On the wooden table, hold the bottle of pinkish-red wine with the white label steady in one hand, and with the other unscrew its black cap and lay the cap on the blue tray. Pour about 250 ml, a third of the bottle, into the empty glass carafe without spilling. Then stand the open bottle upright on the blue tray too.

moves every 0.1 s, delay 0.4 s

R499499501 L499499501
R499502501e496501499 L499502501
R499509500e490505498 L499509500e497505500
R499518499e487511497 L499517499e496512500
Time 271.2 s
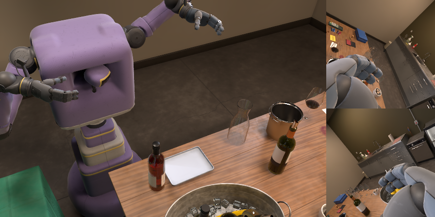C542 R420655453579526555556504417082t517489604i526592607m507592607e338711456 L545630510522522405408473473083t517511604i526408607m507408607e526640613

R499523499e487516497 L499522500e498519500
R499525500e487518497 L500524501e500522499
R499522502e489516497 L499522502e500522499
R499516503e491512494 L498516503e499520499
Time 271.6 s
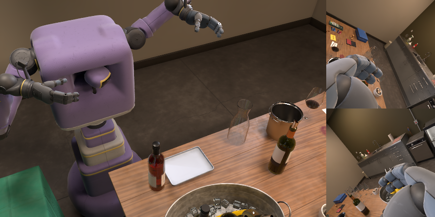C542 R420660452579526555556505417082t517489604i526592607m507592607e334713455 L545634510522523405408472473083t517511604i526408607m507408607e525643614

R498507503e494505493 L498508503e497514499
Re496500496
L498497502
hold
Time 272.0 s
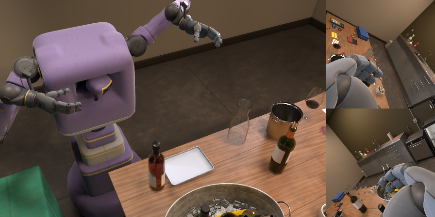C542 R420671452579526555556505417082t517489604i526592607m507592607e329720453 L545645510522522405408472473083t517511604i526408607m507408607e525654614

hold
R500500499
R503502496501501499500
R508504491503502497500
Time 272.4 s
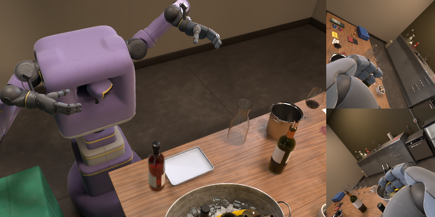C542 R420670453579526555556504417082t517489604i526592607m507592607e328720452 L544644511522522405408473473083t517511604i526408607m507408607e524655614

R515508483505504496500
R521512476507505495500
R527517470509507493500
R530522466509508492500
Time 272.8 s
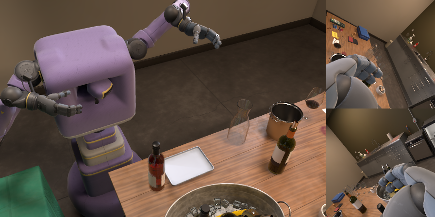C542 R422672451581523555555505417082t517489604i526592607m507592607e329721452 L544645510522523405408473472083t517511604i526408607m507408607e524655614

R530527467508509493500
R529531469508509494500
R528535473507509495500
R527539476505508496500
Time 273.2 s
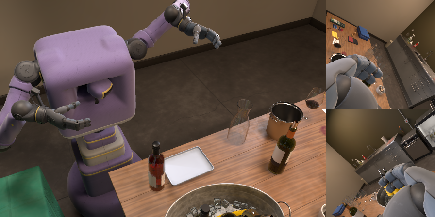C542 R434679438587509549548511413082t517489604i526592607m507592607e337729454 L545645510522523405408472472083t517511604i526408607m507408607e524655614

R525542480503508497500
R524544484502507498500
R522546488501507498500
R521548492500506499500
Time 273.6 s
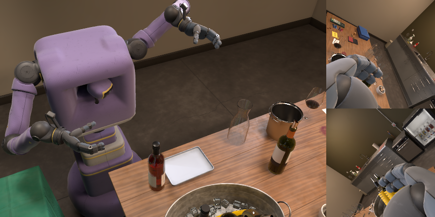C542 R446693425593498538538516409082t517489604i526592607m507592607e346739459 L545645510522523405408472472083t517511604i526408607m507408607e524655614

R519549498499505499500
R518549502497504499500
R516550507496503500500
R515550511496501501500
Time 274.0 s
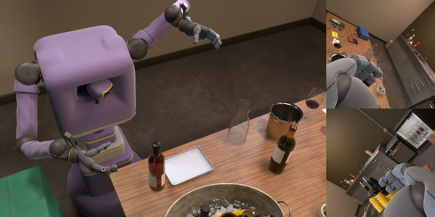C542 R457714419596495529529517406082t517489604i526592607m507592607e353747466 L545645510522523405408472472083t517511604i526408607m507408607e524655614

R513549516496500501500
R511547520495499500500
R510546524494497500500
R507544525494497500500
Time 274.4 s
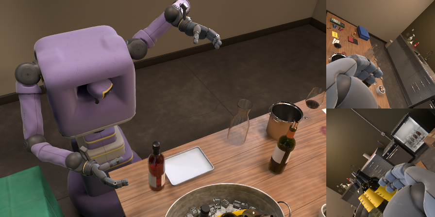C542 R465736421597496525525512404082t517489604i526592607m507592607e357753473 L545645511522523405408472472083t517511604i526408607m507408607e524655614

R504538524495497500500e499487485
R503531523496496501500
R503522518497496501500
R502513512498498500500
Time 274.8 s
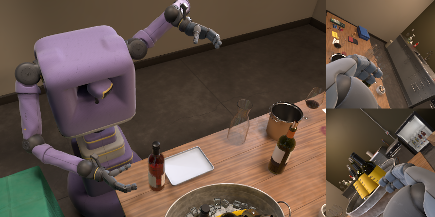C542 R470757431596498528529504404082t517489604i526592607m507592607e354750470 L545645510522523405408472472083t517511604i526408607m507408607e524655614

R501505507
R499501503
hold
hold
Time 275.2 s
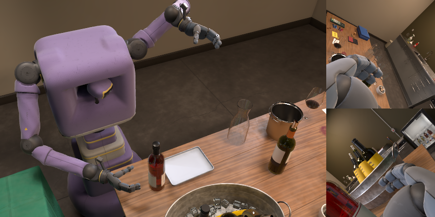C542 R471768439595500533533500405082t517489604i526592607m507592607e356749468 L545645510522523405408472472083t517511604i526408607m507408607e524655614

hold
hold
R499497501
R498497501
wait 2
R499498501
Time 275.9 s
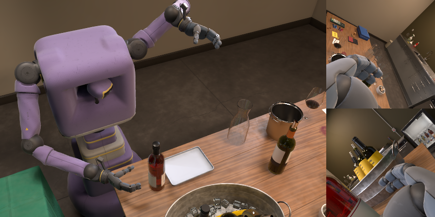C542 R471768439594500533533500406082t517489604i526592607m507592607e356749469 L545645510522523405408472472083t517511604i526408607m507408607e524655614

hold
R503498501 Lt500489501i500512500m500512500
R510497502
R520496505499499500500 Lt500493501i500511500m500511500
R529496508 Lt500495500i500504500m500504500
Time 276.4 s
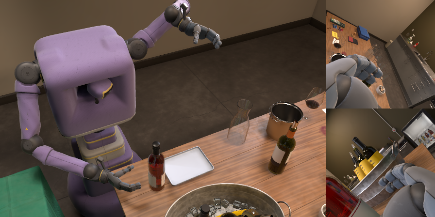C542 R471768439595500533533500405082t517489604i526592607m507592607e355749469 L545645510522523405408472472083t517511604i526408607m507408607e524655614

R532497509 Lt500495501i500503500
R530498510 Lt500483501i500510500m500505500
R526498510 Lt500495501i500504500m500502500
R523498509 Lt501486499i500511499m500506500
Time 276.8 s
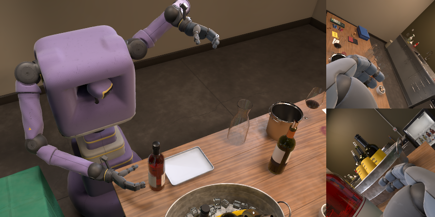C542 R479767441594500534534499406082t517489604i526592607m507592607e363749469 L545645510522523405408472472065t517501606i526420607m507420607e524655614

R518498508 Lt500507499i500497500m500497500
R512498506
R506499503
hold
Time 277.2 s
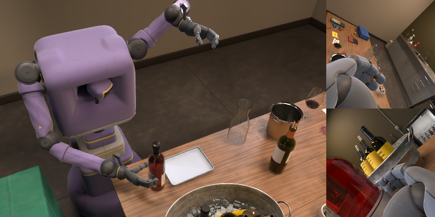C542 R492767445594500534534499406082t517489604i526592607m507592607e376748473 L545645510522523405408472472049t517490607i526426607m507426607e524655614

hold
hold
hold
hold
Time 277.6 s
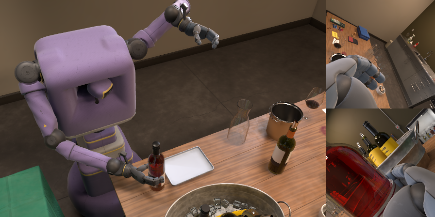C542 R496767446594500534534499406082t517489604i526592607m507592607e380747474 L545645510522523405408472472059t517497606i526422607m507422607e524655614

R499498501 L497497502
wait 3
Rt500503501i500497500m500497500
Rt500504501i500495500m500495500
Rt500504501i500495500m500495500
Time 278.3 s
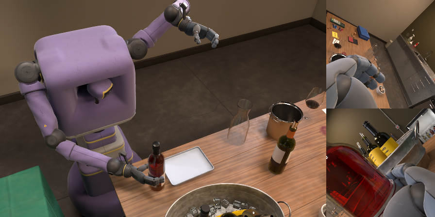C542 R496767446594500533533500406082t517489604i526591607m507591607e380747474 L544644511522523405408472472060t517497606i526422607m507422607e524655614

Rt500505501i500495500m500495500
Rt500506500i500495500m500495500
Ri500495500m500495500
Rt500504500i500499500m500495500
Rt500505500i500501500m500501500
Ri500497500m500498500
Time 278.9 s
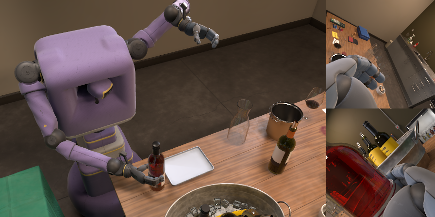C542 R496767446594500533533500406072t517497606i526585606m507585606e380747474 L544644511522523405408472472060t517497606i526422607m507422607e524655614

R498498501t500519500i500486500m500492500
Rt501532498i500475498m500485500
Rt502538495i500471496m500483500
Rm500485500
Rt502540493i500471495m500483499
Rt502539493
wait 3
L498499500
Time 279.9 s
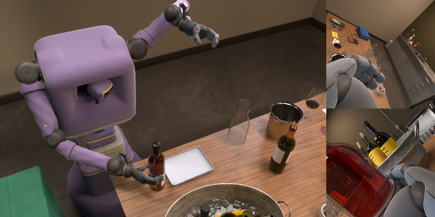C542 R496767446594500533533500406063t517502606i526581606m507581606e380747474 L544644511522523405408472472060t517497606i526422607m507422607e524655614

L497500499499501501500
L496501498498503503500
L494503497497505506500e502505500
L493504495497507508500e502505501
L491505494496508509500e504507500
L488506492494509511500e507511500
L485506491492511513500e507513500
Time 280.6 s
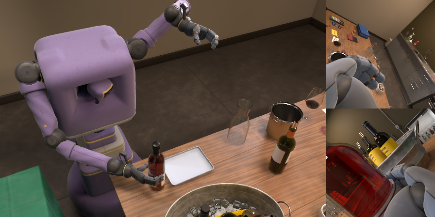C542 R496767446594500533533500406063t517502605i526581606m507581606e380747474 L544645510518521404408469476060t517497606i526422607m507422607e525656614

L483504490491513515500e508515500
L480502489489515517500e509517499
L478500489488516520500e509518497
L476496489487517522500e510520496
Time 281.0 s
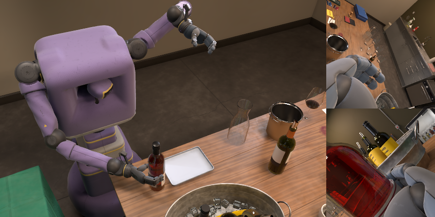C542 R496767446594500533533500406063t517502605i526581606m507581606e380747474 L539649506500514401413451493060t517497606i526422607m507422607e527661615

L475491490485517523500e511522494
L474486492483517525500e511522493
L474481495481518527500e511524491
L476476497480519529500e512525488
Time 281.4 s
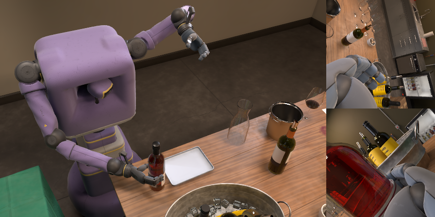C542 R496767446594500533533500406063t517502605i526581606m507581606e380747474 L531649501478496402429432518060t517497606i526422607m507422607e531668614

L480472499480518531500e512525486
L486469502479518533500e512525483
L492468504479517534500
L498466505480516536500
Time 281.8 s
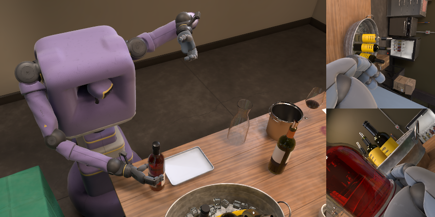C542 R496767446594500533533500406063t517502605i526581606m507581606e380747474 L520642498462460416468421552060t517497606i526422607m507422607e535678610

L505469504482516538500
L512473502483515540500
L518478498485514541500e508519469
L520485493489513542500e506515466
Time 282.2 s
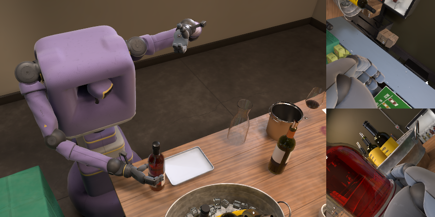C542 R496767446594500533533500406063t517502605i526581606m507581606e380747474 L516626500479417448529444577060t517497606i526422607m507422607e540688603

L522494485493512542500e505514463
L521503479497511542500e504514463
L516511472501511541500e502510461
L509518466505510539500e500506460
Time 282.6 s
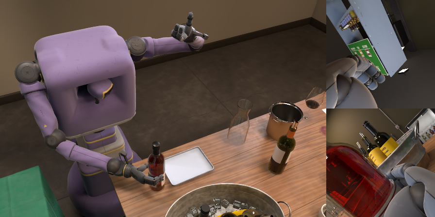C542 R496767446594500533533500406063t517502605i526581606m507581606e380747474 L525616499525409467567492574060t517497606i526422607m507422607e543696590

L501525462509510537500e498503460
L493532458513510536500e497500461
L486536457516511535500e495498461
L484534457516514536500e493496462
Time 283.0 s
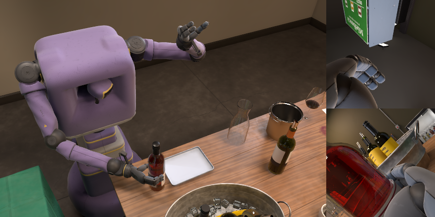C542 R496767446594500533533500406063t517502605i526581606m507581606e380747474 L534622487568439459570535563060t517497606i526422607m507422607e544700574

L485528458513516539500e491496463
L485521460511517541500e490496466
L481517463509518542500e489495469
L477516467509517541500e489495472
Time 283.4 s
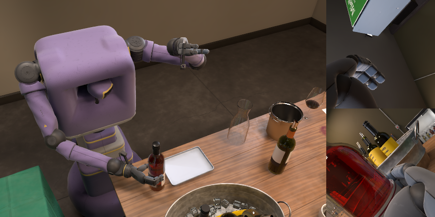C542 R496767446594500533533500406063t517502605i526581606m507581606e380747474 L531638468578491438555556562060t517497606i526422607m507422607e542699557

L473519470512515537500e489495474
L471528474517512529500e489496477
L471541478522510520500e490497481
L473552483526508513500e491497484
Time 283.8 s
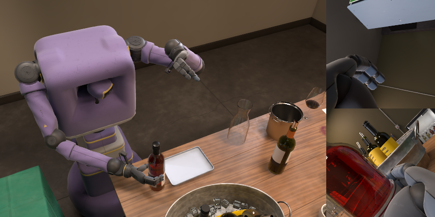C542 R496767446594500533533500406063t517502605i526581606m507581606e380747474 L523649450548543423530574560060t517497606i526422607m507422607e538697544

L475557489527508507500e492499487
L476555495526508505500e493500489
L479550500524507504500e494500490
L481543503522506503500e494501491
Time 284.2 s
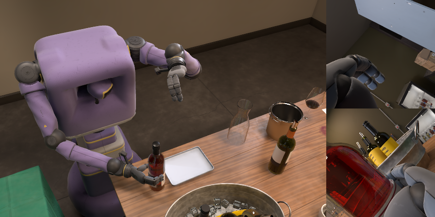C542 R496767446594500533533500406063t517502605i526581606m507581606e380747474 L512664441519573435517563576060t517497606i526422607m507422607e534695536

L483537506520506502500e494500491
L484531508517506502500e495499493
L487526508515505502500e495499493
L489520507513504502500e495499493
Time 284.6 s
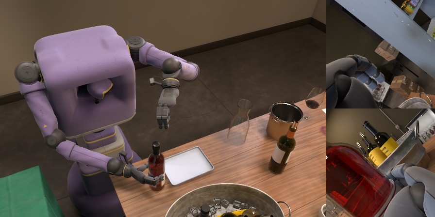C542 R496767446594500533533500406063t517502605i526581606m507581606e380747474 L501691440506595469523529593060t517497606i526422607m507422607e531696532

L491515506510503502500e496500495
L493511506507502501500e497500496
L495507505505501501500
L496504503503501500500
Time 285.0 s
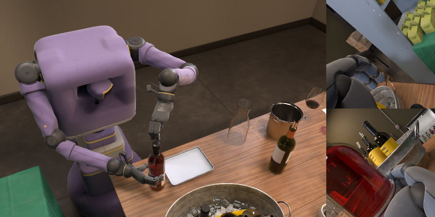C542 R496767446594500533533500406063t517502605i526581606m507581606e380747474 L496703444501600492530508595060t517497606i526422607m507422607e529695529

hold
hold
L499499500i500501500m500501500
L500503498t500496500i500505500m500505500
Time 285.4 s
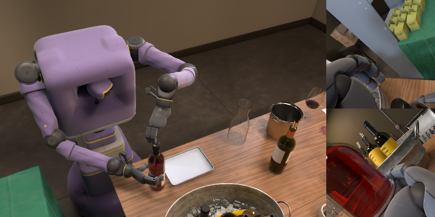C542 R496767446594500533533500406063t517502605i526581606m507581606e380747474 L494707446500600499531501595060t517497606i526422607m507422607e529695529

L500508496
L500515495t500496500
L501520495t500492500i500505499m500503499
L500522496t500499500i500501500m500501500
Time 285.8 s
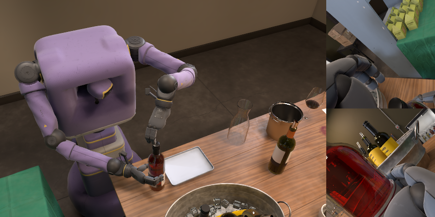C542 R496767446594500533533500406063t517502605i526581606m507581606e380747474 L494707446500600500532500595059t517497606i526422607m507422607e529696528

L499520498t500492499i500507499m500504499
L499514500t500502500i500499500m500499500
L499508501
L499504501
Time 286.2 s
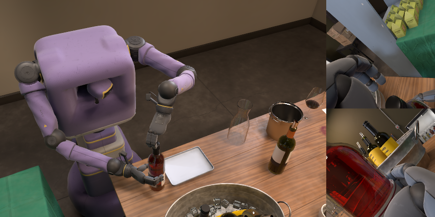C542 R496767446594500533533500406063t517502605i526581606m507581606e380747474 L495715443500600500532500595047t517491606i526428606m507428606e528700528

hold
hold
hold
Lt500496500i500505500m500505500
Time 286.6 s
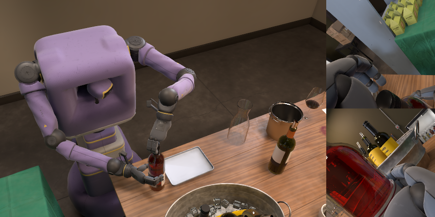C542 R496767446594500533533500406063t517502605i526581606m507581606e380747474 L495721443500600500532500595047t517491606i526428606m507428606e528703529

hold
Lt500496500i500505500m500505500
Lt500496500i500505500m500505500
Lt500496500i500505500m500505500
Lt500496500i500505500m500505500
Lt500501500i500505500m500505500
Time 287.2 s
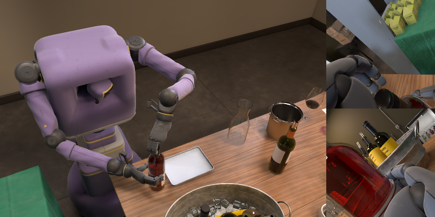C542 R496767446594500533533500406063t517502605i526581606m507581606e380747474 L495721443500600500532500595041t517489606i526432606m507432606e528703529

Li500505500m500505500
Li500505500m500505500
Li500505500m500505500
Li500505500m500505500
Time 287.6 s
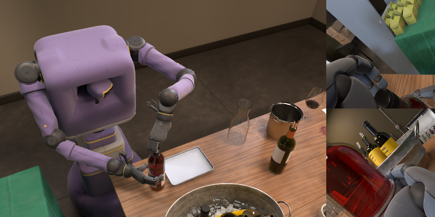C542 R496767446594500533533500406063t517502605i526581606m507581606e380747474 L495721443500600500532500595033t517486606i526438606m507438606e528703529

Li500505500m500505500
Li500499500m500505500
Lm500505500
Lm500506500
hold
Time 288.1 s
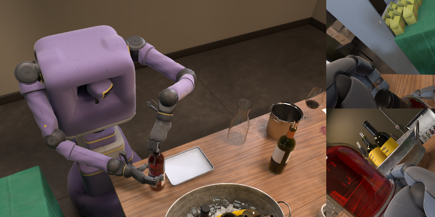C542 R496767446594500534534500406063t517502605i526581606m507581606e380747474 L495721443500600500532500595028t517488606i526445607m507445607e528703529

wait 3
Lt500496499i500501499m500502499
Lt501482497i500511496m500506498
Lt502469492i500519491m500511495
Lt504461487i500526486m500515494
Lt504466489i500523488m500514494
Lt505463487i500525486m500515494
hold
hold
Lt506463486
hold
L499498501500498500500
L499498500500495500500
L499498500500489500500
L499498501500482500500
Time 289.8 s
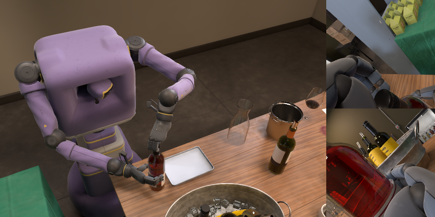C542 R496767446594500533533500406063t517502605i526581606m507581606e380747474 L495721443500600500532500595023t515485606i526446607m507446607e528703529

L500499501500472500500t508466488i500523487m500513494
L501499501500461499500t510465487
L501498501501453499500t512464486i500524486m500514493
L501498501500449500500m500514494
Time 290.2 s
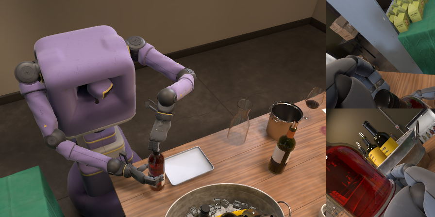C542 R496767446594500534534500406063t517502605i526581606m507581606e380747474 L495721443500600500520500598022t513484605i526446607m507446607e528703529

L501498501500448500500t511463486i500524487
L500498501500449499500t509468489i500520489m500511495e475489473
L499498502500449499500t509469490i500519490e475474474
L499498502500449499500t510465488i500521489m500512495e474465476
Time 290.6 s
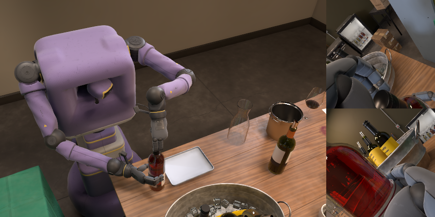C542 R496767446594500534534500406063t517502605i526581606m507581606e380746474 L496721443500600501462499592023t514485605i526447606m507447606e524701524

L499499502501449500500t510462486i500523487m500513494e469457477
L499499502501448500500e463454479
L500498502500458499500e466465484
L500498501499478500500
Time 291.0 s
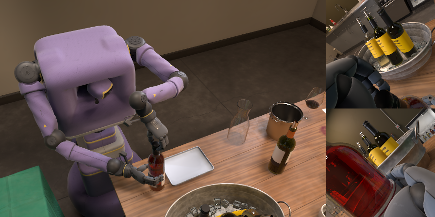C542 R496767446594500534534500406063t517502605i526581606m507581606e380747474 L496721443500600500408500540023t515485605i526447606m507447606e514692514

L500498501
L500498502500499500500
L499498501500500500500
Lt505478495i500514494m500507497
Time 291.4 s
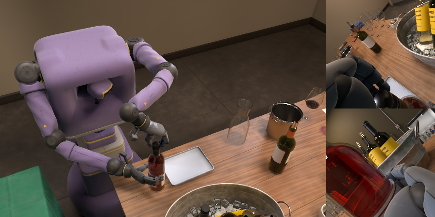C542 R496767446594500534534500406063t517502605i526581606m507581606e380746474 L496721444501600500403501477023t516485606i526447606m507447606e503678508

Lt500498500i500501500m500501500
Lt500502500i500498500m500498500
Lt501503500i500496500m500496500
Lt502506499i500489499m500489499
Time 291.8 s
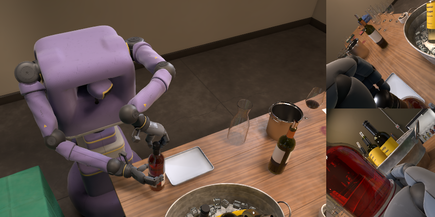C542 R496767446594500534534500406063t517502605i526581606m507581606e380747474 L496721444501600500403501474023t516485606i526447606m507447606e503678508

Lt502508499i500485499m500485499
Lt501504500i500488500m500487500
Lt500499500m500493500
L498499501t500496500m500498500
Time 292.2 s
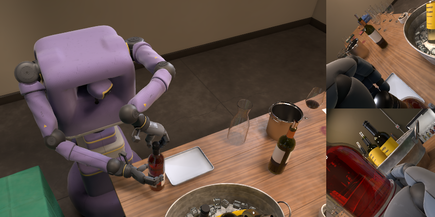C542 R496767446594500534534500406063t517502605i526581606m507581606e380747474 L496721444500600500403500474030t515489606i526443607m507443607e503678508

L495499501t500496500e495496498
L494499500500509500500e499485503
L496498500500528500500e513478513
L499498502500542500500e527484521
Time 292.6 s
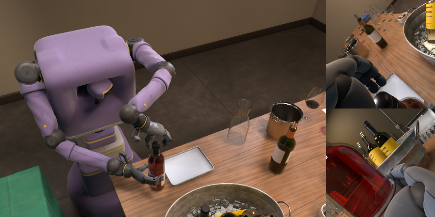C542 R496767446594500534534500406063t517502605i526581606m507581606e380747474 L496721444500600500403500475047t516492605i526430606m507430606e503678508

L500498502500547501500
L500499501500548501500
L499499501500548501500
L499499501500547501500
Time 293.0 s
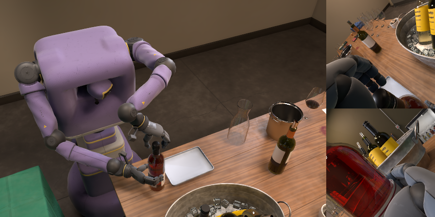C542 R496767446594500534534500406063t517502605i526581606m507581606e380747474 L495721444500600500401500510045t516490605i526430606m507430606e508671513

L499499501500547500500
L499498501499547500500e522509523
L499498501500544501500
L499498501500542501500
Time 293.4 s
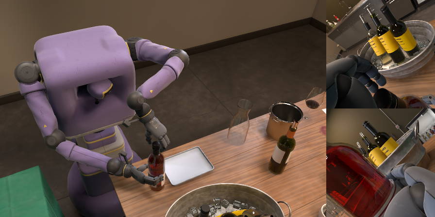C542 R496767446594500534534500406063t517502605i526581606m507581606e380747474 L495721444500600500426500567045t516490605i526430606m507430606e522672524

L499499500499539500500
L499499500499536500500
L498499501500529500500
L499498501500515500500
